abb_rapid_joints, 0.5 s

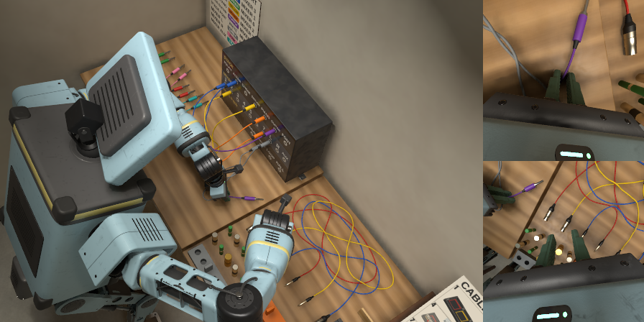R joints -23 119 31 118 102 -43 -2, 474 -305 176, 26 27 -93, 70 -71 -1, 30. L joints 97 7 -102 92 56 -68 64, 463 -66 16, 27 -15 -95, -50 -87 0, 13. Torso joints 436. Base. Camera 10 -743 1519, 32 43 -84, 84 -53 5
T_ROB_R: MoveAbsJ [-22.6,119.0,30.9,117.8,101.5,-42.8,-1.5], vmax, fine, tool0;
T_ROB_R: g_MoveTo 29.8;
T_ROB_L: MoveAbsJ [97.0,6.8,-102.1,92.0,56.4,-68.5,63.9], vmax, fine, tool0;
T_ROB_L: g_MoveTo 13.3;
Set_torso [436.4];
Set_base [0.0,0.0,0.0];

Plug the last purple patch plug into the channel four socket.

T_ROB_L: MoveAbsJ [99.4,6.6,-101.5,93.2,57.8,-69.3,64.7], vmax, fine, tool0;
T_ROB_L: g_MoveTo 17.3;
Set_base [0.0,0.1,0.0];
